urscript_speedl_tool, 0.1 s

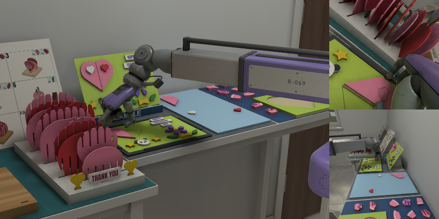R -127 588 1514, 0 100 0, -84 0 -54, 26, tips 16 17 107, 16 82 110, 7 32 71, -8 28 65, -18 32 57. Base. Camera 601, 1 33 95, 100 -2 0

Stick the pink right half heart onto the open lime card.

speedl(in_tool([-0.023, -0.084, -0.050, 0.00, 0.00, 0.00]), a=5)
rq_move(173)
set_thumb([0.000, 0.000, 0.000])
set_index([-0.002, -0.001, -0.017])
set_middle([0.000, -0.001, 0.025])
set_ring([-0.010, 0.020, 0.042])
set_little([0.000, 0.004, 0.040])
set_base([0.000, 0.000, 0.00])
